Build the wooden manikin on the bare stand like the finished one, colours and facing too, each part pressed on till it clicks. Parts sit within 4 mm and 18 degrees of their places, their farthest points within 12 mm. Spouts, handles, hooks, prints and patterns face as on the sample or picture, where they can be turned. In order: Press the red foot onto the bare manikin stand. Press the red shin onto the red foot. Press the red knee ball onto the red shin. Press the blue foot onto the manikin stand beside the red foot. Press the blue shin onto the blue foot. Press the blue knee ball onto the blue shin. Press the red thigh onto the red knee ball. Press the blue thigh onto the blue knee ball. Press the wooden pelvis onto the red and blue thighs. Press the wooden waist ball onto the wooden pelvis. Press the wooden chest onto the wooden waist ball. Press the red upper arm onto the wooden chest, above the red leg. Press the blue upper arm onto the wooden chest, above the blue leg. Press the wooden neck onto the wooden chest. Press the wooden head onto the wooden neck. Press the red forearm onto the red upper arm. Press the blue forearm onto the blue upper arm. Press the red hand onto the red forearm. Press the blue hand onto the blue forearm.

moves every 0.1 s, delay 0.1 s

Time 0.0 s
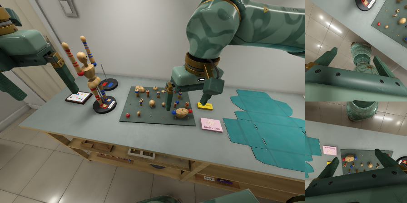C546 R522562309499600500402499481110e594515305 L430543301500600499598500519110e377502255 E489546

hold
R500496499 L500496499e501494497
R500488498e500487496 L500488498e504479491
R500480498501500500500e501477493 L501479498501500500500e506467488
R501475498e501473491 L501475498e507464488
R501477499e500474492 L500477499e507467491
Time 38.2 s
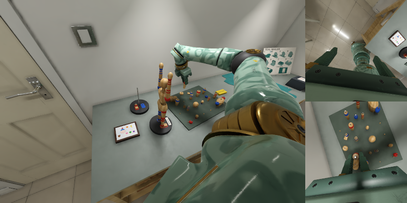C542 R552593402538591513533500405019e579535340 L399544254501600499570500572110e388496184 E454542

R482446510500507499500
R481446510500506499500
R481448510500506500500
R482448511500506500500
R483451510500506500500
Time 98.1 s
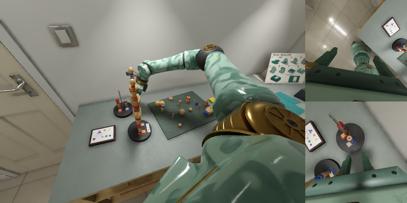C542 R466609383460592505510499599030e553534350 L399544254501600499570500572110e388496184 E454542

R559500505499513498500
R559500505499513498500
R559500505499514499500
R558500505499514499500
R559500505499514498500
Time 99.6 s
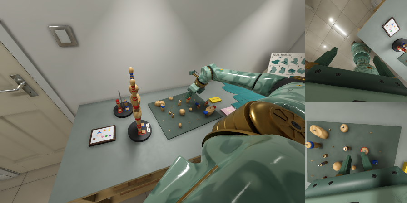C542 R561614391479594525577500564030e605547314 L399544254501600499570500572110e388496184 E454542

R538517503499509499500
R524514503500506499500
R514511501500504499500
R505505500
hold
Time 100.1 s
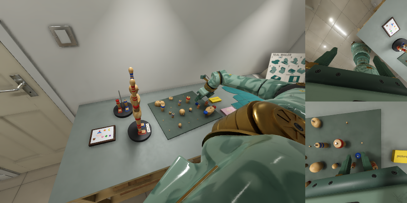C542 R579622392484595526585500552030e606549311 L399544254501600499570500572110e388496184 E454542

hold
R500500500
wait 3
R501503499
R502509499
R502515499
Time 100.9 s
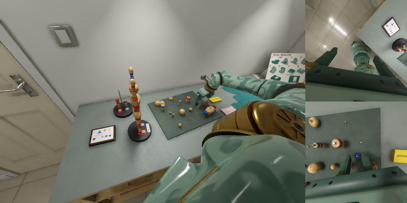C542 R579623392484595527586500552030e606549311 L399544254501600499570500572110e388496184 E454542

R501518500
R500516500
R500511499
R500505499
hold
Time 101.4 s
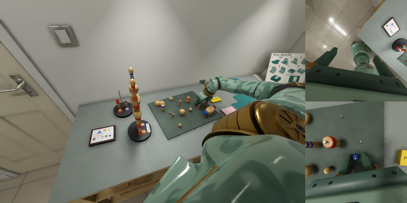C542 R580631392484595526585500552030e605550313 L399544254501600499570500572110e388496184 E454542

hold
R500499500500500500470
hold
hold
hold
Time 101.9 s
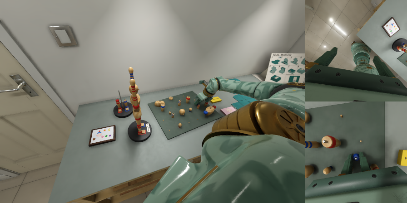C542 R580632392484595527585500552020e605550313 L399544254501600499570500572110e388496184 E454542

R500499499
R500493499
R498485499e503500495
R489475498500496500500e503498496
R476468498500491500500e501495500
R462468496500487500500
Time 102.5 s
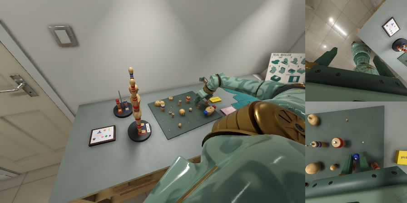C542 R576624392483595526583500555020e606550312 L399544255501600499570500572110e388496184 E454542

R452472496500484500500
R446478495499482500500
R443483495499482500500
R443488494500483500500
R442490494500483501500
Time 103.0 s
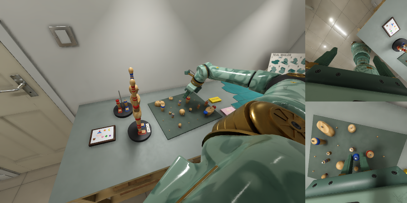C542 R550612390477595520564500577020e602545318 L399544255501600499570501572110e388496184 E454542

R442492495500483501500
R442494495500482500500
R443494495500483500500
R443494495500483501500
R443494495500483501500
